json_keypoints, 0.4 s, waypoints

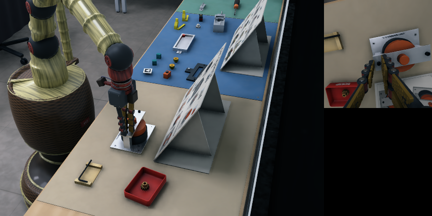R 640 -249 95, -1 1 -100, -5 100 1, 17. Base. Camera 1268 -1045 933, -41 68 -60, 86 51 -2
{"arm": {"points": [641.3, -249.3, 215.0, 640.9, -267.1, 94.9, 638.9, -230.2, 95.1]}, "base": [0.0, 0.0, 0.000]}

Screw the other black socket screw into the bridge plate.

{"arm": {"points": [642.5, -247.6, 215.0, 658.0, -257.0, 94.9, 625.3, -238.3, 95.1]}, "base": [-0.3, 0.0, 0.000]}
